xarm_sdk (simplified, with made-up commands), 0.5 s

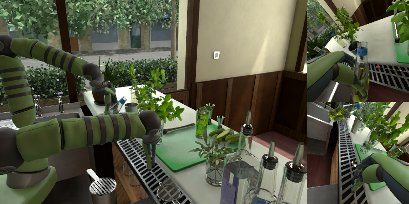R 628 237 50, 1 0 -100, -20 98 0, 27, tips 14 23 147, 24 64 144, 6 66 144. L 328 465 138, -4 -8 -100, -9 -99 8, 57, tips 15 -7 148, 23 -81 145, 6 -78 145. Camera 870 -441 548, -30 90 -32, 95 31 -1
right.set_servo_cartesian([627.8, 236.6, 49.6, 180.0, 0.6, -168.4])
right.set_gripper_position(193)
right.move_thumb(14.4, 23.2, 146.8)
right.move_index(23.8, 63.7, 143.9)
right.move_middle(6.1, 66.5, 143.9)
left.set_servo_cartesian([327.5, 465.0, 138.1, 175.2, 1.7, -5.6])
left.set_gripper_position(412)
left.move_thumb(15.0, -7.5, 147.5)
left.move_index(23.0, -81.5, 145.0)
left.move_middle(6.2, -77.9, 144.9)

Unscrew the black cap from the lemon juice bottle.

right.set_servo_cartesian([629.7, 239.6, 17.3, 180.0, 0.0, -169.9])
right.set_gripper_position(87)
right.move_thumb(17.8, 54.4, 143.9)
right.move_index(20.3, 43.4, 135.5)
right.move_middle(6.0, 54.0, 139.0)
left.set_servo_cartesian([284.0, 541.1, 144.5, 161.5, 12.6, -2.7])
left.set_gripper_position(310)
left.move_thumb(16.0, -31.5, 147.5)
left.move_index(20.9, -58.8, 139.8)
left.move_middle(6.6, -70.3, 142.8)
